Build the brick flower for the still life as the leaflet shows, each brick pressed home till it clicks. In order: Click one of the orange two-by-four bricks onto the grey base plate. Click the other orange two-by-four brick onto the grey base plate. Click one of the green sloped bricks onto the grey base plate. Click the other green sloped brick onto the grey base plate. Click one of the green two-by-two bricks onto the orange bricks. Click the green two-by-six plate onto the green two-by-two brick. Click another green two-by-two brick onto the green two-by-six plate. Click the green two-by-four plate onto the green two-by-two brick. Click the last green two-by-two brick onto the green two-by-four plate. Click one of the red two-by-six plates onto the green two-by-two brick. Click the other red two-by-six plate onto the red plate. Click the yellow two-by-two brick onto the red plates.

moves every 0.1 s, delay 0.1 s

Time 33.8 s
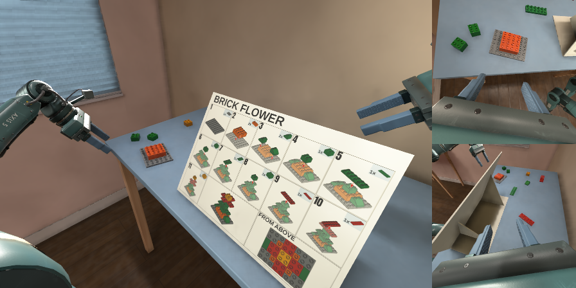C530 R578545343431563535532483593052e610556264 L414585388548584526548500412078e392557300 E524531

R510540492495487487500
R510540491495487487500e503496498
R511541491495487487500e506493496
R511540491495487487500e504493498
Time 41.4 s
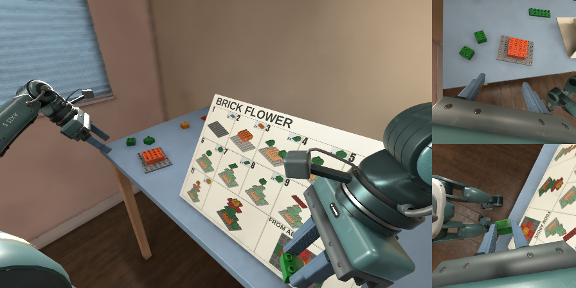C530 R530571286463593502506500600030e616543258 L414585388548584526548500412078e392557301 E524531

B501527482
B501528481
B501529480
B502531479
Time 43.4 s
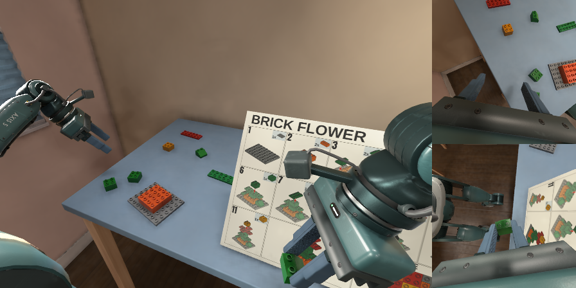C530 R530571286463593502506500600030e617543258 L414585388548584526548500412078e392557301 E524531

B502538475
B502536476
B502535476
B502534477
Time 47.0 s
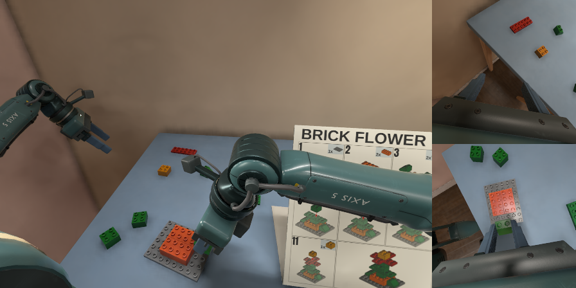C530 R496590307466593513537501593030e586548280 L414585388548584526548500412078e392557301 E524531

R499506501
R500503500
hold
hold
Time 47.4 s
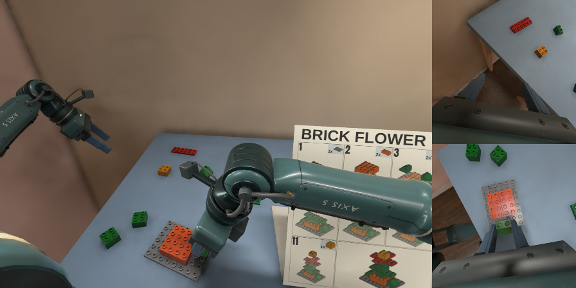C530 R495592308467593513538501593030e585548280 L414585388548584526548500412078e392557301 E524531

hold
hold
R500507501
R499513502
R497515502
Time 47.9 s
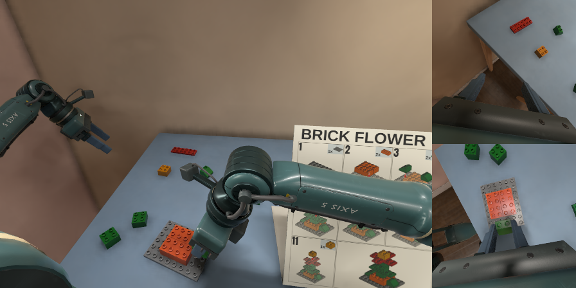C530 R495594308467593513538501593030e585549280 L414585388548584526548500412078e392557301 E524531

R496513502
R498510501
R500506500
R500503500
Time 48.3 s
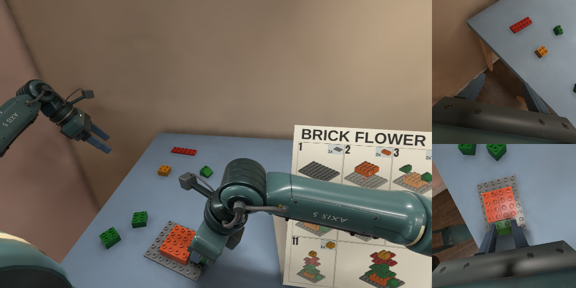C530 R494599308467593513538501593030e584552280 L414585388548584526548500412078e392557301 E524531

R500502500
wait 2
R500501500
R500499500
hold
R499499501
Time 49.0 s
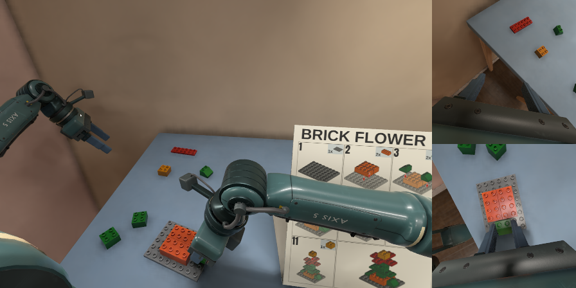C530 R494599308467593513538501593030e584552280 L414585388548584526548500412078e392557301 E524531

R499500501
R500502500
hold
R500502500
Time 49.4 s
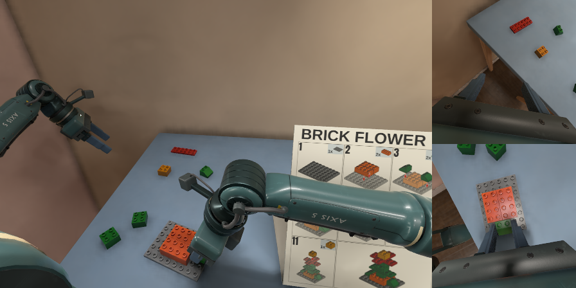C530 R494599309466593513538501593030e584552280 L414585388548584526548500412078e392557301 E524531

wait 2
R501506500
R501511500499500499500
R502514499
R502517499499500498500
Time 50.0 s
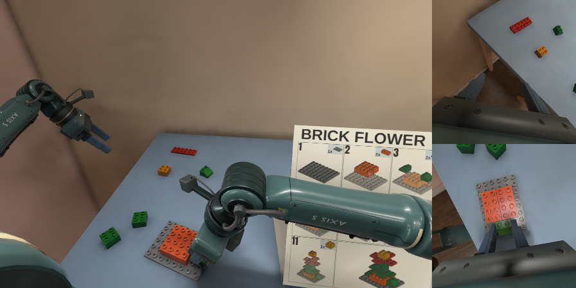C530 R494600309466593513538501593030e584553280 L414585388548584526548500412078e392557301 E524531

R502518499
hold
hold
R501510500499500499500
R500503500
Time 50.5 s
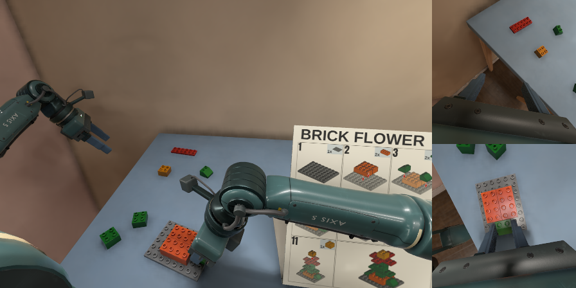C530 R494600309466593513538501593030e584553281 L414585388548584526548500412078e392557301 E524531

R500501500
R500501500500500500516
R500501500500500500500
hold
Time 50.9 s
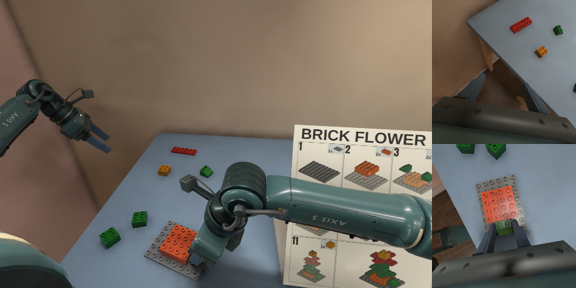C530 R494600309466593513538501593039e584553280 L414585388548584526548500412078e392557301 E524531

hold
hold
hold
R500491500 L509501499500503500474
R501481500 L519501497500507501500
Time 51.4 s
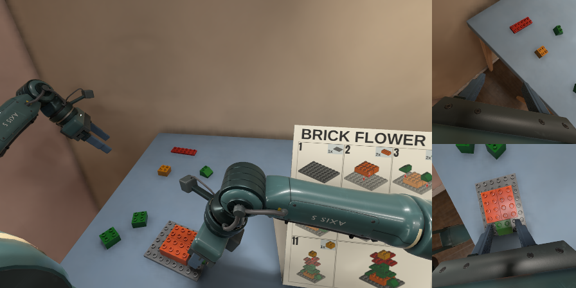C530 R494600309466593513538501593046e584553280 L414585388548584526547500412078e392557301 E524531

R506468500500503501500 L532502495499512501500
R514459500500506501500 L542502493499516501500
R525458501501509502500 L549503492500518502500
R534463501502513504500 L550503491500519502500
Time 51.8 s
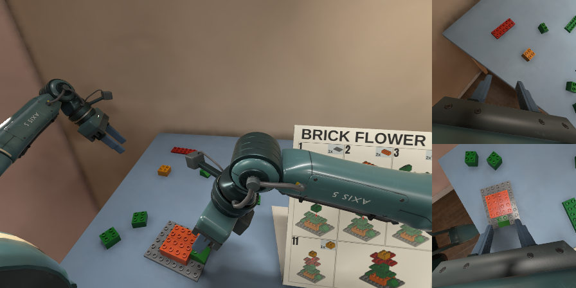C530 R498585309466593515543501590046e587546280 L430586385551585515529500404052e396559304 E524531

R539465500503515504500 L549503491500519502500
R540466500503515503500 L549502492500519502500
R540466501502515503500 L549502492500519502500
R541466501502516503500 L548503492500518502500
